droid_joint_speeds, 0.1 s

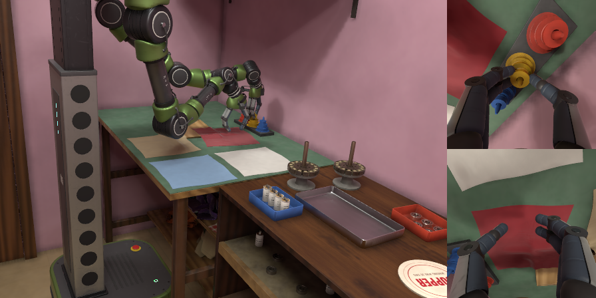R joints -25 12 107 -21 -85 -151, 545 -45 880, 0 0 -100, -99 14 0, 45, tips 0 -32 146, 12 31 147, -12 31 146. L joints -12 43 57 -27 -69 -136, 759 130 873, 0 0 -100, 87 49 0, 23, tips 0 20 145, 12 -19 146, -12 -21 147. Torso joints 586. Base. Camera -405 -1582 1445, 47 81 -35, 87 -48 6

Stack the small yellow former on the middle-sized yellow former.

[0.00, 0.00, 0.00, 0.00, 0.00, 0.00, 0.64, 0.000, 0.000, 0.000, 0.000, 0.000, 0.000, 0.000, 0.000, 0.000, 0.00, 0.01, -0.04, -0.01, 0.03, 0.02, 0.94, 0.000, 0.000, 0.000, 0.000, 0.000, 0.000, 0.000, 0.000, 0.000, 0.000, 0.000, 0.000, 0.00]
